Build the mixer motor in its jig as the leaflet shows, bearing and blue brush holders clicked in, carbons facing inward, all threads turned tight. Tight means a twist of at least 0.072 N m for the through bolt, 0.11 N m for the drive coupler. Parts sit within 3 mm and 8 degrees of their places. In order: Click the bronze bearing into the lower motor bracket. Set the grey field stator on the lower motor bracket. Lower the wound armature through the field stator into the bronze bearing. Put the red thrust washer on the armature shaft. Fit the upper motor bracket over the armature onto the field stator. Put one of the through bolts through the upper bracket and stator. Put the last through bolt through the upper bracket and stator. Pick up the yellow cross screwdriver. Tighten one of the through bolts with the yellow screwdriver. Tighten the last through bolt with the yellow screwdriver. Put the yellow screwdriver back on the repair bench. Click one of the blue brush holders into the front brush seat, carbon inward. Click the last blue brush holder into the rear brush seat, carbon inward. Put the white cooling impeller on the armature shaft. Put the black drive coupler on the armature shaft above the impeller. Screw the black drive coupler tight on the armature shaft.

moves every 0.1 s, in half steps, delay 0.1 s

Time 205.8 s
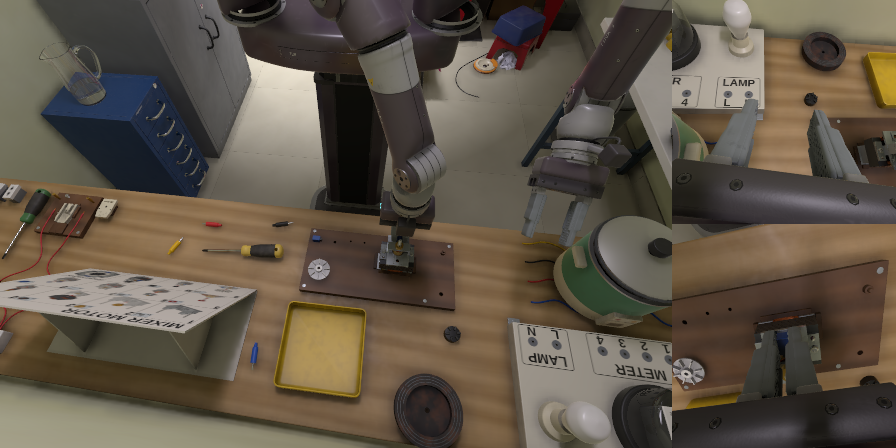C560 R527657332501600501599499486011e498549368 L582629315476563426405500531049e587525370

R497502494
R497508497
R497514497
R497518497
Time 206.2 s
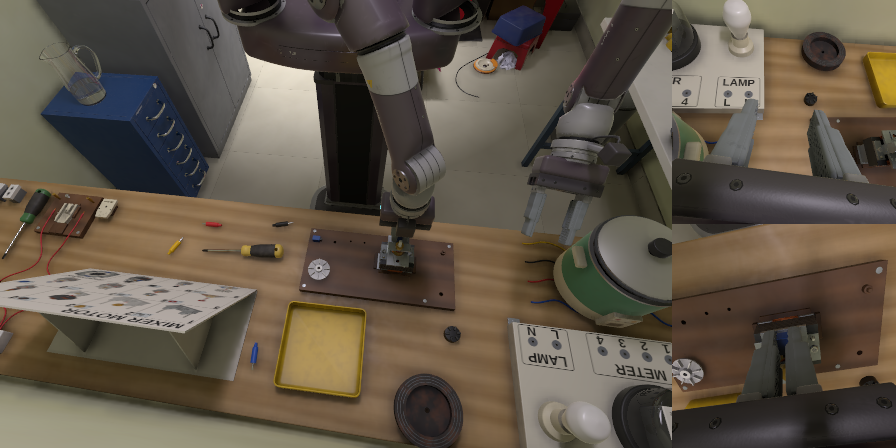C560 R527657332502600501599499486011e498549368 L582629315476563426405500531049e587525369

R497522497
R497524500
R497526500
R497522500
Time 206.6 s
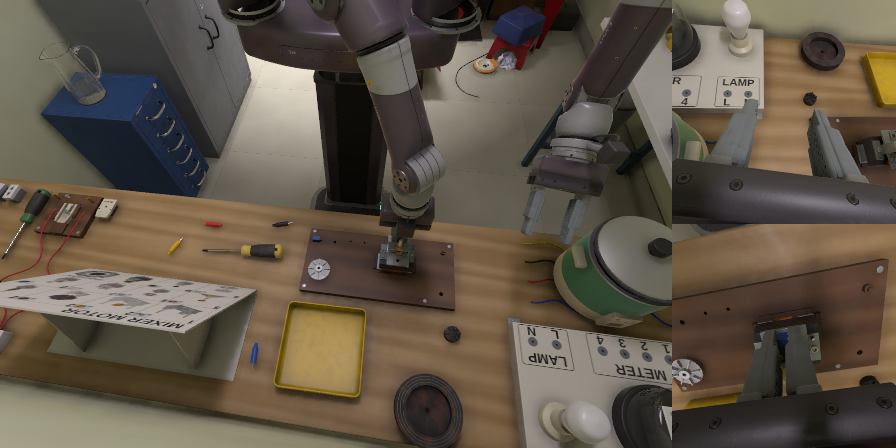C560 R527658332502600500599498486011e498550368 L582629316476562426405500531049e587525369

R497516500
R497510500
R496506499
R496504499
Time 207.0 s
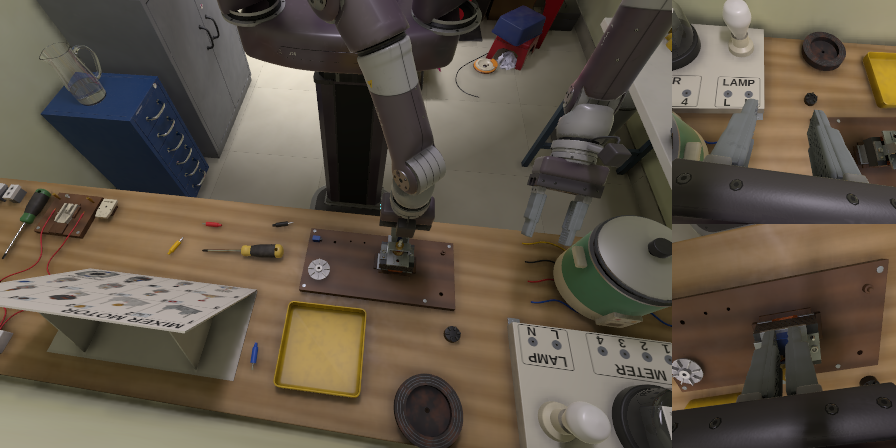C560 R527658332502600501599499486011e498549368 L582629315476563426405500531049e587525369

hold
hold
R497500500
R497496503
R497490503
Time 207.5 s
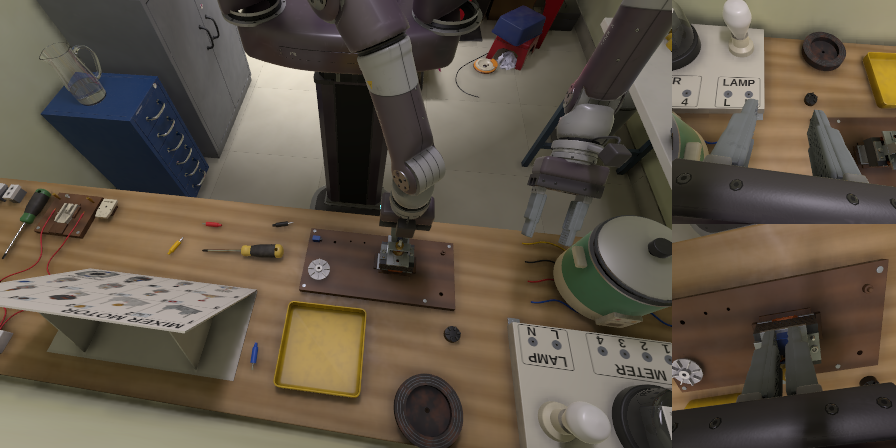C560 R527658332502600501599498486011e498549368 L582629315476563426405500531049e587525369

R499486504
R498482507
R498482507
hold
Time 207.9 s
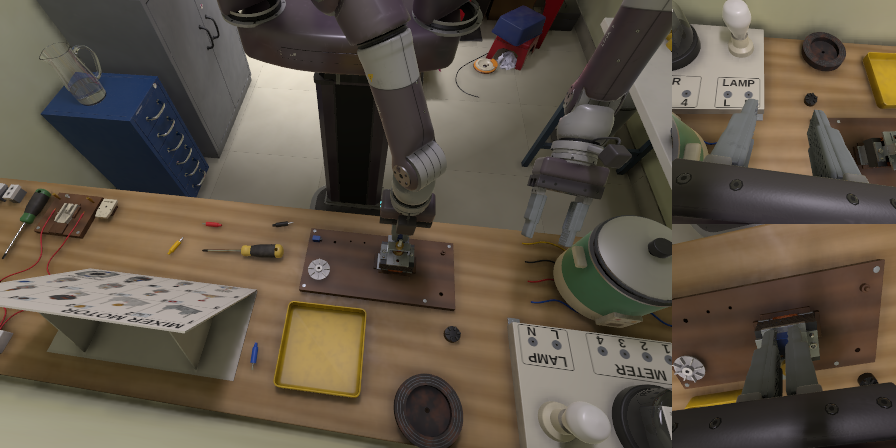C560 R527655332502600500599498486011e498547369 L582629315476563426405500531049e587525370

R499498501
hold
R499498501
hold
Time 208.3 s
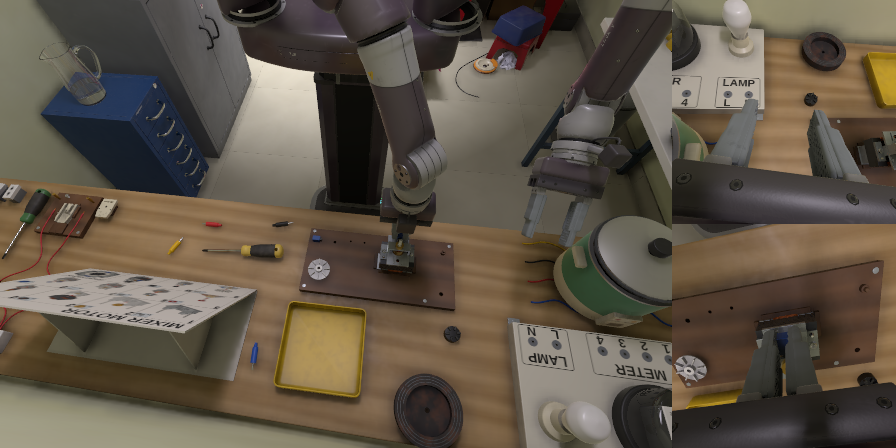C560 R527655332501600501599499486011e498546369 L582629315476563426405500531049e587525369

R497502503
R497508503503502500500
R499510501
R499508501
